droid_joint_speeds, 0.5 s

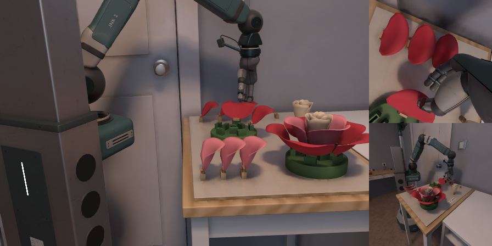R joints 43 26 96 58 -45, 392 -331 98, -60 -2 -80, 80 2 -60, 26, tips 15 26 124, 21 67 125, 4 67 125. Torso joints 477. Base. Camera -610 -664 329, 85 46 -27, 46 -88 -5

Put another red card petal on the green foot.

[-0.05, 0.32, -0.56, 0.24, 1.23, 0.72, 0.000, 0.000, 0.000, 0.000, 0.000, 0.000, 0.000, 0.000, 0.000, 0.000, 0.000, 0.000, 0.000]
